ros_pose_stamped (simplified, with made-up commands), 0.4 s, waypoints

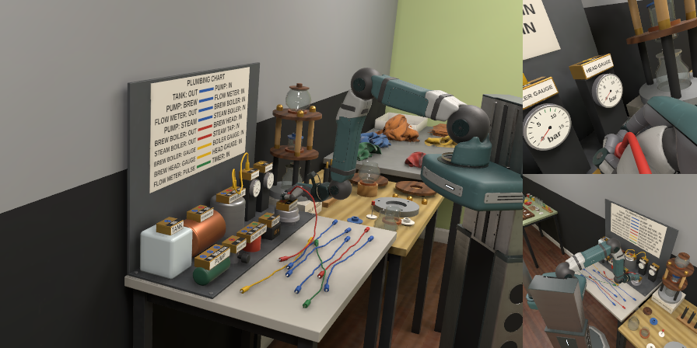R 448 -466 91, 83 -19 -52, -20 -98 3, 0, tips 28 57 97, 20 45 107, 6 46 62. Base. Camera 1060 1524 777, -25 -93 -27, -97 24 6
pose: {position: {x: 0.4480, y: -0.4662, z: 0.0915}, orientation: {x: 0.867, y: -0.080, z: 0.487, w: 0.065}}
gripper: {position: 0.0000}
thumb: {thumb_x: 0.0280, thumb_y: 0.0566, thumb_z: 0.0972}
index: {index_x: 0.0201, index_y: 0.0448, index_z: 0.1066}
middle: {middle_x: 0.0061, middle_y: 0.0455, middle_z: 0.0616}
base: {forward: 0.0000, left: 0.0000, turn_left: 0.000}

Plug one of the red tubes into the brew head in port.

pose: {position: {x: 0.4497, y: -0.4653, z: 0.0894}, orientation: {x: 0.867, y: -0.081, z: 0.488, w: 0.063}}
gripper: {position: 0.0126}
thumb: {thumb_x: 0.0198, thumb_y: 0.0274, thumb_z: 0.1061}
index: {index_x: 0.0171, index_y: 0.0658, index_z: 0.1076}
middle: {middle_x: 0.0060, middle_y: 0.0437, middle_z: 0.0751}
